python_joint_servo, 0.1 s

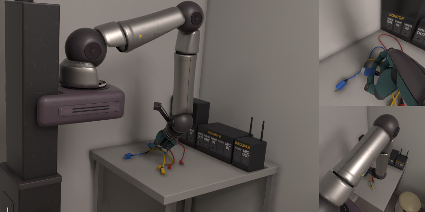R joints 7 72 3 104 -81 -48 58, 439 158 50, -34 54 -77, 85 53 0, 6, tips 18 32 107, 18 63 108, 6 45 62, -10 43 56, -22 43 51. Torso joints 830. Base. Camera -484 -1042 556, 60 77 -22, 79 -60 7
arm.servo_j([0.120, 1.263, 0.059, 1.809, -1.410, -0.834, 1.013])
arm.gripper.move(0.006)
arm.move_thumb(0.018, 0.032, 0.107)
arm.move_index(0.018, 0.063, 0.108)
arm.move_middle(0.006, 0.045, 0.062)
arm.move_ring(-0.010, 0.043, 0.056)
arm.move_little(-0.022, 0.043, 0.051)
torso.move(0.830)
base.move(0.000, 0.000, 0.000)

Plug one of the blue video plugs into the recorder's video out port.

arm.servo_j([0.159, 1.265, 0.107, 1.874, -1.143, -0.822, 0.904])
arm.gripper.move(0.000)
arm.move_thumb(0.019, 0.044, 0.101)
arm.move_index(0.020, 0.052, 0.102)
arm.move_little(-0.021, 0.042, 0.050)
